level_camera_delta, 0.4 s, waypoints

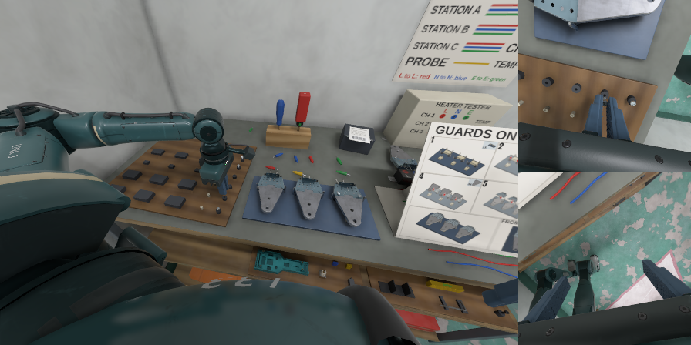R 434 341 36, 0 100 0, 87 0 -49, 110. L -107 391 347, 1 100 1, -21 1 -98, 8. Base. Head 29 43. Camera 451, 0 68 73, 100 0 0

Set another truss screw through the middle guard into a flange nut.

R500501500 L570480500500500500492 B500500500
